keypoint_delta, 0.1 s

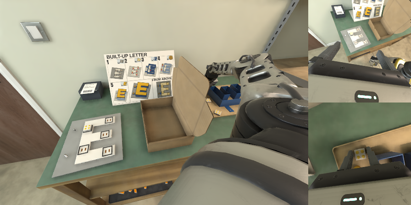R 330 452 682, -5 91 41, 99 0 12, 41. L -361 107 40, 27 64 72, 93 0 -36, 110. Base. Head -44 40. Camera 477, 0 65 76, 100 0 0

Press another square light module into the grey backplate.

R500500500501500500501499500 L500500500
